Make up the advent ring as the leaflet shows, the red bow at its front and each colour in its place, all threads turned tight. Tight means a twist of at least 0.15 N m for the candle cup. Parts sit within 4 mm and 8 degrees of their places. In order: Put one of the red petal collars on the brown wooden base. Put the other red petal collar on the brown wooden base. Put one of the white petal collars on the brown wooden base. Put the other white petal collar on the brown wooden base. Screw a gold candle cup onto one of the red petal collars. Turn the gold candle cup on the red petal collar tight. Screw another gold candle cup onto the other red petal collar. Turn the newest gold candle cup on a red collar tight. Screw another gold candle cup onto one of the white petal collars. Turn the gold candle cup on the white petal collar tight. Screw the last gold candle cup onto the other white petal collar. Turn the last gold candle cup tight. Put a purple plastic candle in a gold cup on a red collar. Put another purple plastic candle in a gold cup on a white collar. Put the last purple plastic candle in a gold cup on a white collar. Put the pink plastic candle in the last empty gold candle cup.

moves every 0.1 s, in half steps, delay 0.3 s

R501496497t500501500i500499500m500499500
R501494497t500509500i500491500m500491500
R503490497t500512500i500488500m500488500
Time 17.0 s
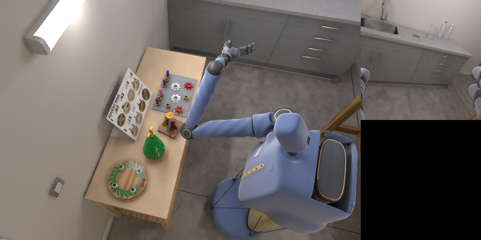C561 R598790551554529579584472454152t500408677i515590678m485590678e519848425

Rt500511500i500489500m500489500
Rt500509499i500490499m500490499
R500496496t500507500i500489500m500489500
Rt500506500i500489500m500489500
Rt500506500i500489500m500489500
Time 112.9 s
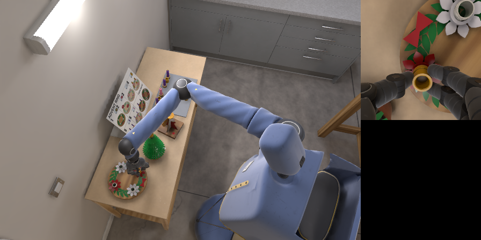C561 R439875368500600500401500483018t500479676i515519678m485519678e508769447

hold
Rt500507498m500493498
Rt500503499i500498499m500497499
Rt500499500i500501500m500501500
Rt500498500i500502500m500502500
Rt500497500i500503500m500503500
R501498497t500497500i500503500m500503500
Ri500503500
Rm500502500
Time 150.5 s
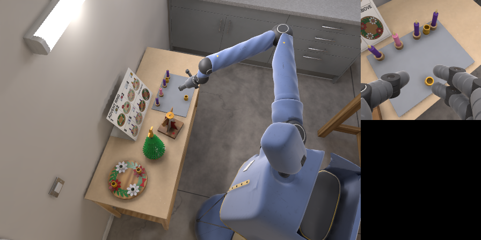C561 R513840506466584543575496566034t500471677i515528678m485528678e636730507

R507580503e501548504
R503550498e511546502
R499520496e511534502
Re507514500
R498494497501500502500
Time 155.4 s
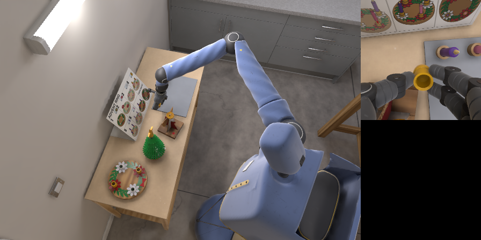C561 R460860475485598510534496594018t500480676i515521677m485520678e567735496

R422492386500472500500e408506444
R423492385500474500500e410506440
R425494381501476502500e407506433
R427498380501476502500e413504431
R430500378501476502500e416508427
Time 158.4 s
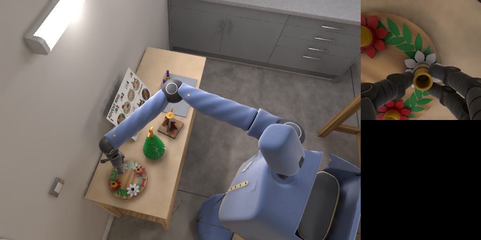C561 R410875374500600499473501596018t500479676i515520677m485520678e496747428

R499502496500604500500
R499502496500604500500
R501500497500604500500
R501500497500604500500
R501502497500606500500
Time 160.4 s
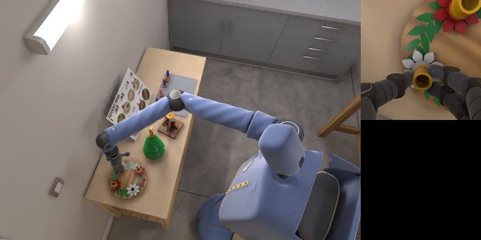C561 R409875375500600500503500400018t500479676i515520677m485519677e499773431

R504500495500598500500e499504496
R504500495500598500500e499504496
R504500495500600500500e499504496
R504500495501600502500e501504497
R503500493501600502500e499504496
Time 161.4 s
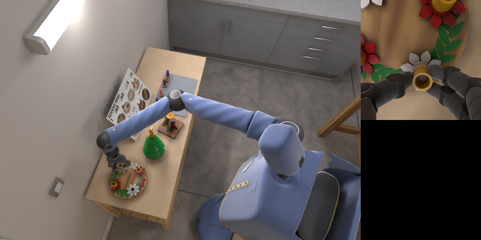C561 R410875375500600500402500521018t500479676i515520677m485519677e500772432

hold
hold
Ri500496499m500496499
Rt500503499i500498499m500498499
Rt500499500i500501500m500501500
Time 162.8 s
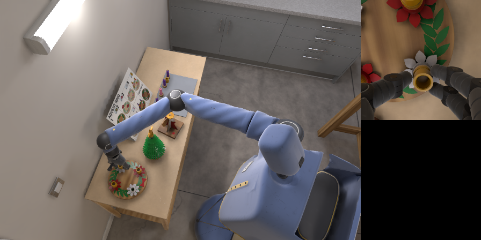C561 R410876374500600500409500541026t500475676i515524677m485523678e500773432

R500498500502396499500i500501501e492466491
R499496498500398500500
R497496499500398500500
R498496501500398500500
R499496498500396500500e492464488
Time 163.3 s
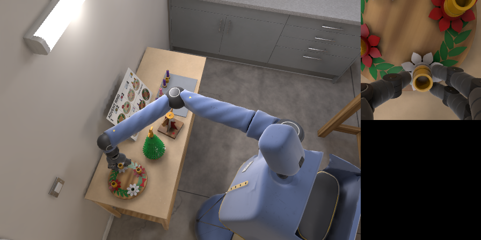C561 R410876375500600500405500469028t500474676i515525678m485524678e498764431

R501498497502396499500
R498496497502396499500
R498498497500398500500
R499496498500396500500e493462483
R501496497500394500500
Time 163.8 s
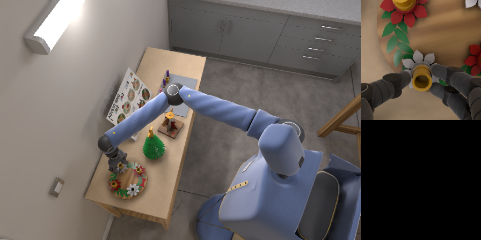C561 R410876375500600500469500405029t500474676i515525678m485524678e496754429

R499494496500392500500
R499496496500392500500
R499498496500392500500e491458472
R501498494500392500500
R501496494500392500500
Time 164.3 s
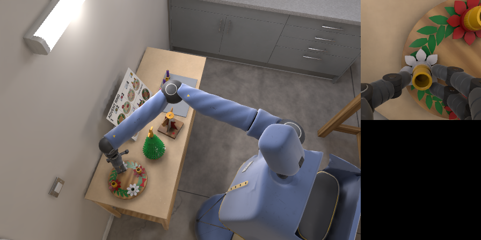C561 R409876374500600500561500421029t500474676i515525678m485524678e495743425

R501494494500390500500
R502496496500388500500e490452458
R503496498501386502500
R502496496501384502500
R502496496500386500500
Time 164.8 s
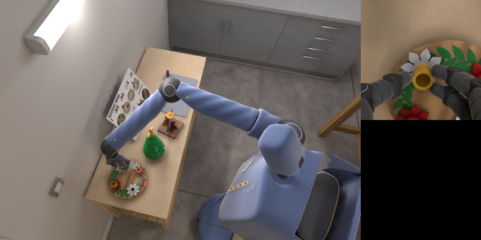C561 R409876374500600500600500508029t500474676i515525678m485524678e493730417

R503496498502386499500
R504496499500386500500
R503496498500410500500
R502496499500456500500
hold
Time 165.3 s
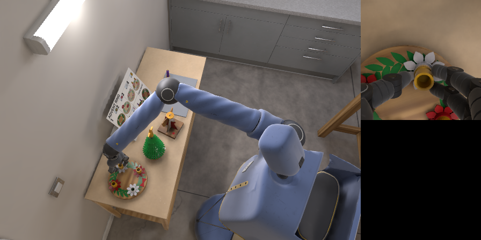C561 R410876374500600500543500590029t500474676i515525678m485524678e491718405

R502498499500500500500
R502498499t500508500i500491500m500492500
R502498499t500501500i500498500m500499500
Rt500505498i500495498m500496499
Rt500506497i500495497m500495498
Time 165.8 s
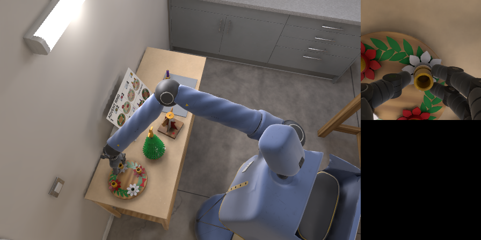C561 R410876373500600500514500599028t500474676i515525678m485524678e491716403

R501498497500524500500t500504499i500497499m500497499
R501498497500570500500t500503499i500497499m500497499e500544539
R499498498498602501500t500504499i500496499m500496499
R500498500498612501500t500505498i500495498m500495498
R501498497500614500500t500506498i500494498m500494498
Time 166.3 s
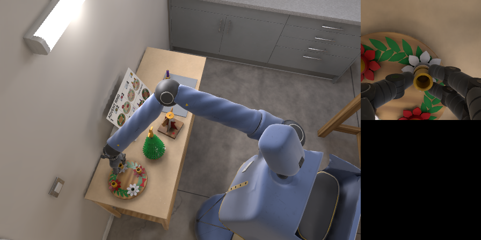C561 R410876374500600500526500596020t500479675i515521677m485522678e492719407

R501500497500614500500t500507498i500494498m500493498
R501500497500614500500e501554526
R502498496500614500500t500508497i500492498m500492498
R502498496500614500500
R501500497500610500500t500509497m500493498
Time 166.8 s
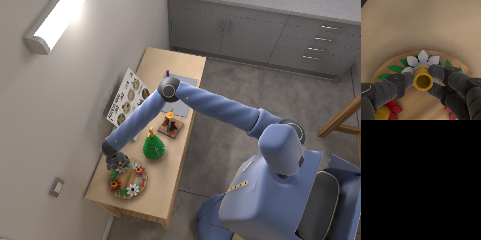C561 R409876374500600499596500528018t500479675i515520677m485521677e493732419

R501500497500610500500
R502500496500608500500e502550511
R502500496500608500500
R502500496500608500500
R502500496500608500500
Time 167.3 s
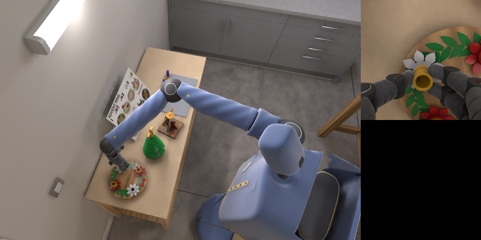C561 R409876375500600500574500433018t500479675i515519677m485520677e495745426

R502500496500606500500
R501500494500604500500e504542502
R502500496500602500500
R501500497501604502500
R502502496501604502500
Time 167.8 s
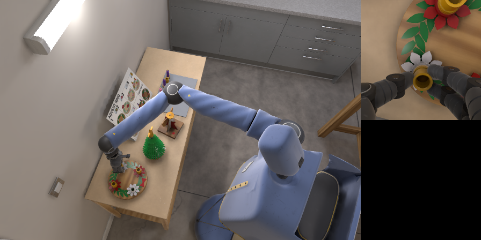C561 R410876375500600500485500401018t500479676i515519677m485520677e497756430

R502500496500604500500e503536498
R502500496500604500500
R502502496500602500500
R502502496500604500500
R502502496501604502500e500532493
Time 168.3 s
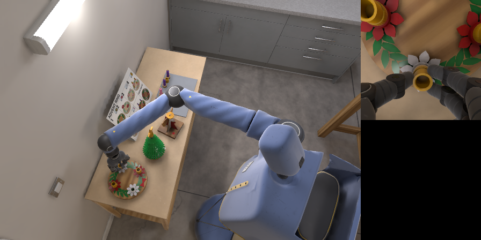C561 R410876375500600500411500454018t500479676i515519677m485520677e498766431

R502500499503590501500
R503500501500554500500i500496499
R503500501500520500500
hold
hold
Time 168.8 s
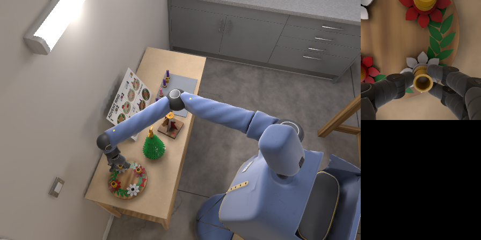C561 R410876374500600500407500537017t500479676i515517677m485521678e499773432

Rt500506498i500498499m500494498
Rt500501500i500499500m500498500
Rt500499500i500501500m500501500
Rt500497500i500503500m500502500
Rt500496500i500504500m500504500
Rt500495500i500507500m500505500
Rt500495500i500508500m500504500
Ri500508501
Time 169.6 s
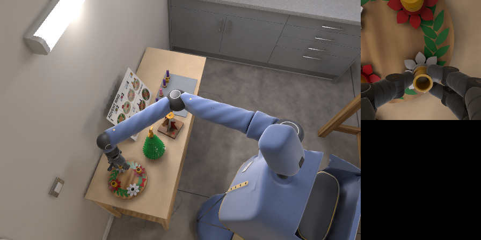C561 R410876374500600500409500541021t500477676i515519677m485523678e500773432

R501492494t500498501i500504501
R499474496i500501501e492466496
R496452501501496504500e496450508
R486428515502486513500e508454529
R481418535504474524500
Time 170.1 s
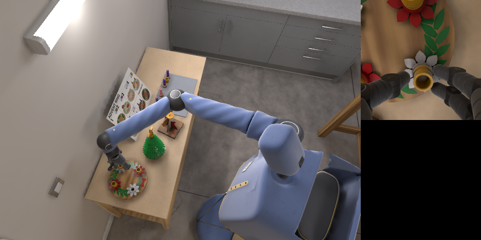C561 R410875374500600500409500541034t500472676i515528678m485527678e499770432

R480414562511462536500
R488416584516454545500
R500424602522450543500
R509430615528448534500e587452612
R517442617533446516500e572448584
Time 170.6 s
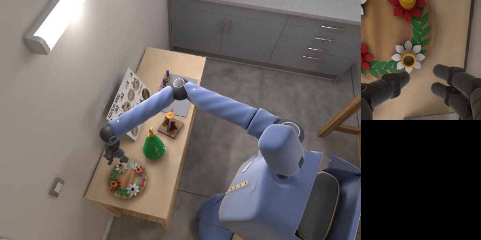C561 R405857384479598504404479519033t500471677i515528678m485528678e510757451

R520450620536446502500e563442563
R524458622537444494500
R531466622536444489500
R537468628538442488500e563454549
R540472628540442487500e566454547
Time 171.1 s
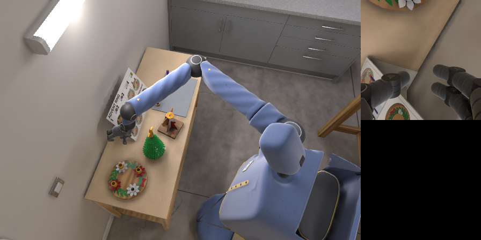C561 R408841415457590512414464465033t500472677i515528678m485528678e529742472

R542476624540442487500e567462544
R542480624541440486500e567466541
R545486625542440483500e567464537
R546488623541440482500e564468533
R550492621541440482500e567476534
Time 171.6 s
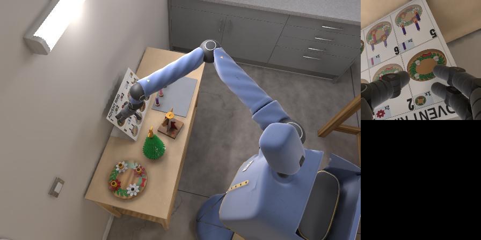C561 R418834449458588521444493417033t500472677i515528678m485528678e548730485

R554496623541442479500e565480531
R556498624541442479500e563480527
R555502622540442477500e564486526
R557504618539444475500e562486523
R561510616539446476500e558490521
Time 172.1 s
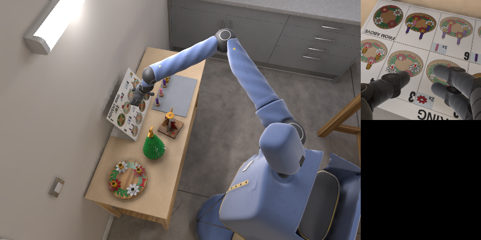C561 R431833483458586530497532405033t500472677i515528678m485528678e565722493

R562512618536446475500e558494521
R564518614536450475500e556508522
R567522612536452475500e570544532
R572530608533454474500e579574538
R576538606531456474500e576574533
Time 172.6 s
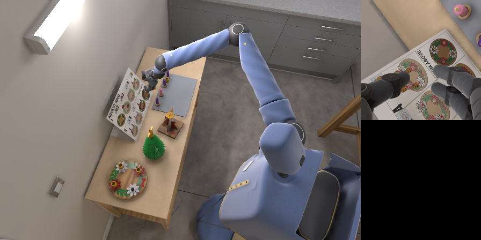C561 R446836515460583538550555433033t500471677i515528678m485528678e582719499

R578546599531458474500e570562524
R580556588529460475500e561550518
R580566571524466479500e565558516
R578574546515480487500e561562514
R574580527509492496500e551552511
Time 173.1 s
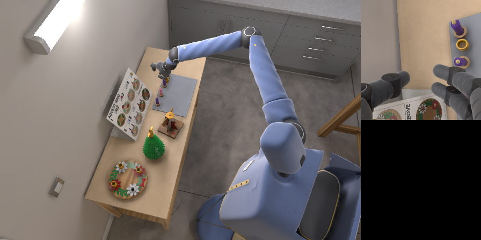C561 R466847544462581545582552476033t500471677i515528678m485528678e601734506

R551562506
R529542497
R510520490
hold
hold
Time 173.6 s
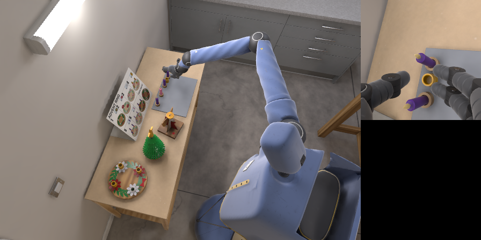C561 R483865553462579548588547492033t500472677i515528678m485528678e613744508

hold
hold
R488504504488500489500
R476512507472500478500
R464516508461500468500t500499500
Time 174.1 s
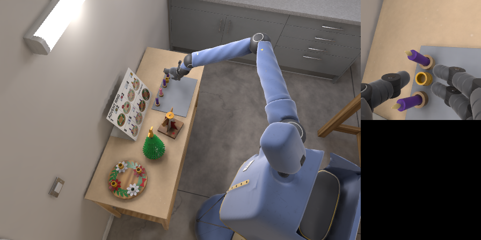C561 R484867553462579548588547492033t500472677i515528678m485528678e613745508

R470518509459500465500
R475516505460500467500
R482516503465500471500
R485516503469500476500
R489524502476500480500
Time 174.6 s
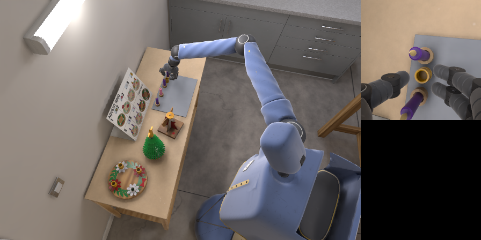C561 R477873555484597520596520482034t500471677i515528678m485528678e586745504

R493528500481500484500
R498532497
R499524496t500506500i500495500m500495500
R505512497t500513500i500488500m500488500
R505502497i500488500
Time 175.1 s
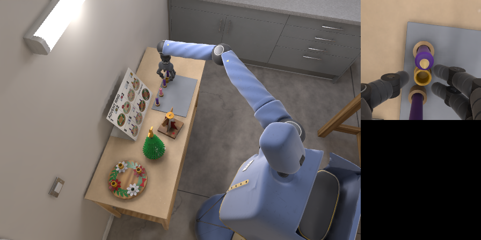C561 R475881556500600499598500480034t500471677i515528678m485528678e559754493

Rt500502499i500498499m500499499
Rt500504497i500497498m500498498
Rt500508496i500495497m500495497
Rt500510496i500493497m500494498
Ri500493498m500494498
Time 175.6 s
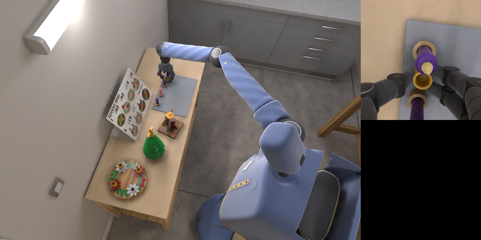C561 R475883555500600500598500480020t500478677i515521678m485521678e558756493

Rt500508497m500494498
hold
hold
hold
hold
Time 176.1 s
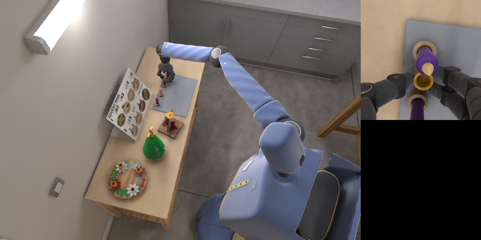C561 R475883556500600500598500480018t500480676i515521678m485521677e558756493

R504496495
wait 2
R502492496
R502476496
R502454496
R502430496
R502412496
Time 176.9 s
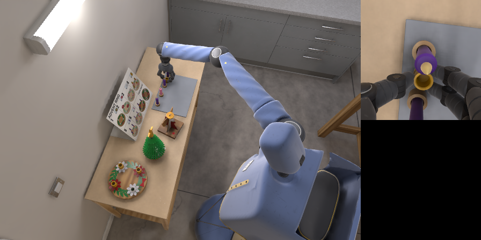C561 R475883555500600500598500480018t500480676i515521678m485521677e559754493

R495404496504496502500
R483402497509490506500
R473406485519484514500e552456520
R459406472529478521500e588472532
R454408451535474527500e601500537
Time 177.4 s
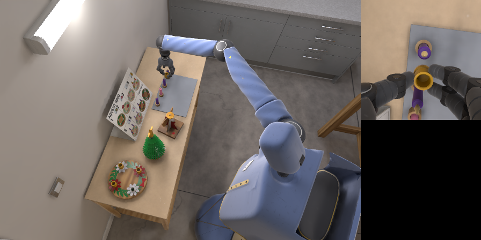C561 R474863556498600503598503482018t500480676i515521678m485521677e566741496

R448408429538470527500e591502530
R448416407531468520500e553484514
R446426394518466509500
R447436384511464498500
R452448380507462493500
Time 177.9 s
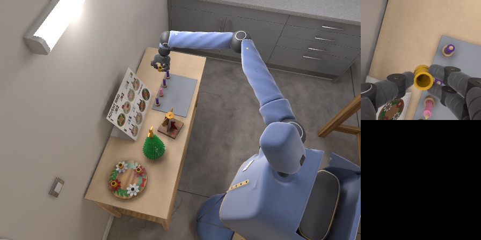C561 R462839545476593528597523508018t500480676i515521678m485521677e589734503

R458456376506460491500
R463462372504460492500e461470483
R466468373506462491500t500507498i500492497
R466472370507460493500
R467476367507458493500
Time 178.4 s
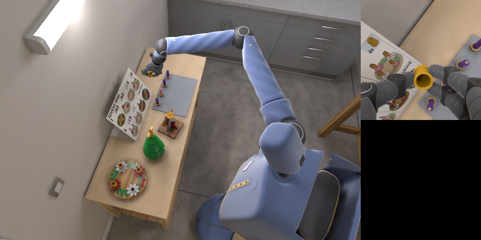C561 R449825515468591527589518542018t500480676i515521678m485521677e582725500

R469482368507458493500
R470486365507458493500e443478471
R473488366507458493500
R473490366507458493500
R476494366508458494500
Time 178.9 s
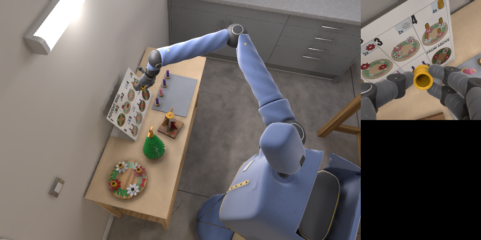C561 R440820481465591522568509573018t500480676i515520677m485520677e570718494

R476500363508456494500
R480502366508456494500e439488462
R482506364508458494500e437488458
R483508366509458496500e440492459
R484512365508458497500e438498456
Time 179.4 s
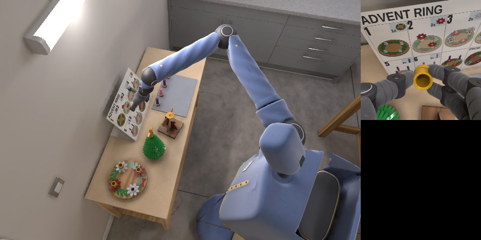C561 R433819446463592515535499594018t500479676i515520677m485520677e554713485

R486514367508460497500
R487518368508460497500
R490524369508460497500
R491528368507462500500
R494532368507462500500
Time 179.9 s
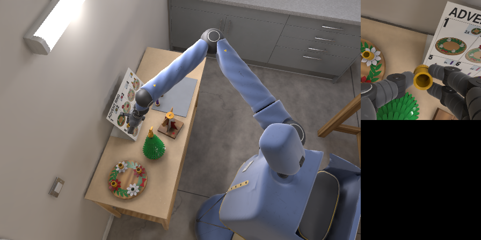C561 R429823411462592509498490599018t500479676i515520677m485520677e536711471

R498538370507464500500e436516439
R501544371506464498500e437504429
R506552375505466497500e438510428
R509560382505468494500e439526430
R513570389505470482500e433538417
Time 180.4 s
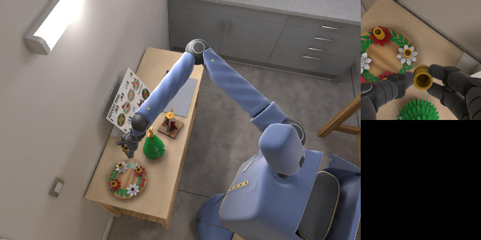C561 R427832377461592502465483592018t500479676i515520677m485520677e518713454

R517580394505474465500
R521586410505482455500
R526590429504492456500
R527578455503498469500
R523558477502500482500
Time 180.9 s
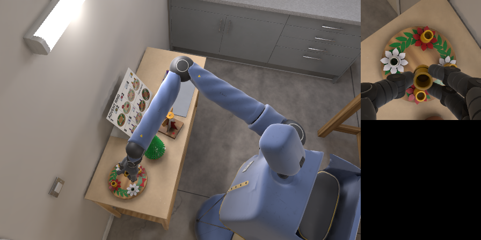C561 R430851348479598498439489578018t500479676i515520677m485520677e499722429

R513532491502500492500
R507510495
hold
R502498499
hold
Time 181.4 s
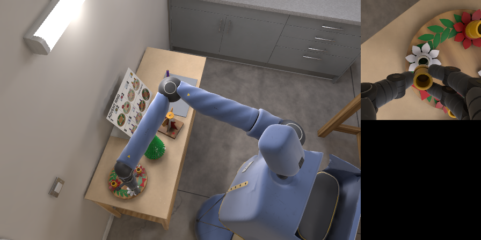C561 R435867340500600500436500577018t500479676i515520677m485520677e493732418

hold
R500498500
R501498502
R501498502
hold
hold
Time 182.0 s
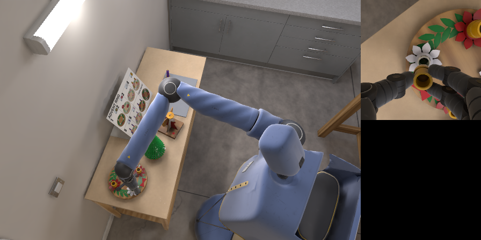C561 R435867340500600500436500577018t500479676i515520677m485520677e493732418

R499500496
R494506492
R490512490
R490518490
R492522491
R495520493
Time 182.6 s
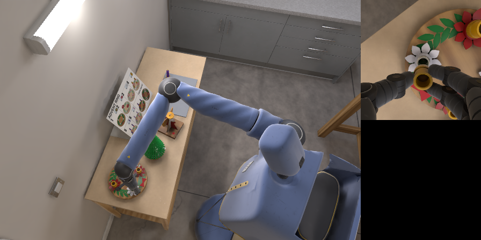C561 R434868339500600500436500577018t500479676i515520677m485520677e492733417

R499516496
R501514497
R501512497
R502506499
R502502499500508500500
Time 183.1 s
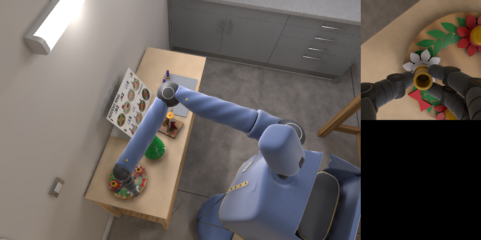C561 R433873338500600500436500577018t500479676i515520677m485520677e491737415

R501502497500542500500
R501502497500580500500
R501502497500600500500
R501502497500604500500
R501502497501606502500
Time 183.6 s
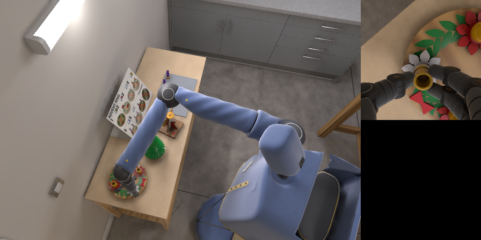C561 R433874338500600500452500588018t500480676i515520677m485520677e491741417

R501502497501604502500
R501502497500604500500
R502502499500604500500
R502502499500606500500
R502502499500604500500
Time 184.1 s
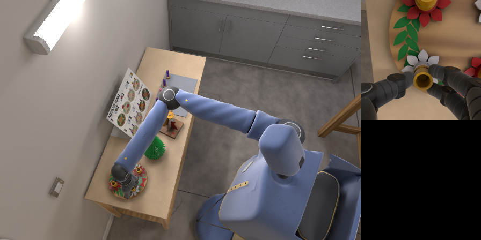C561 R432874338500600500543500590018t500480676i515520677m485520677e493753421

R502502499500604500500
R502502499500606500500
R502502499500604500500e503532501
R504502499500602500500
R504502499500602500500
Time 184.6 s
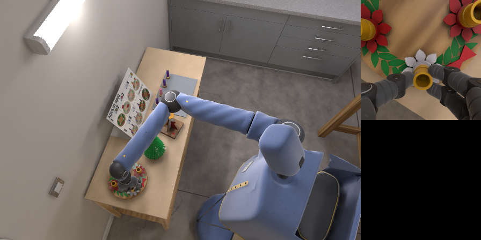C561 R431875338500600500598501518018t500480676i515520677m485520677e494764423

R504502499500602500500
R504502499500602500500
R504502499500600500500e502520496
R504502499500600500500e499506496
R505502497500600500500e498498497
